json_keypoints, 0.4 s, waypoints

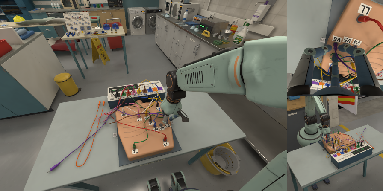R 326 2 101, 0 1 -100, 26 97 1, 21, tips 0 -19 147, 16 9 146, -16 9 146. Base. Head -13 46. Camera 56 192 587, 68 -16 -72, -22 -97 0
{"arm": {"points": [326.1, 1.8, 220.6, 320.6, -17.3, 100.5, 331.1, 22.2, 100.7], "thumb": [0.0, -18.8, 146.6], "index": [15.8, 9.0, 146.4], "middle": [-15.8, 9.5, 146.3]}, "base": [0.0, 0.0, 0.000], "head": [-0.225, 0.799]}

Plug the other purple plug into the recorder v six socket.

{"arm": {"points": [324.5, 15.9, 248.0, 318.9, -3.3, 127.9, 329.5, 35.3, 128.0], "thumb": [0.0, -17.8, 146.5], "index": [16.1, 9.2, 146.4], "middle": [-16.2, 9.8, 146.4]}, "head": [-0.223, 0.799]}
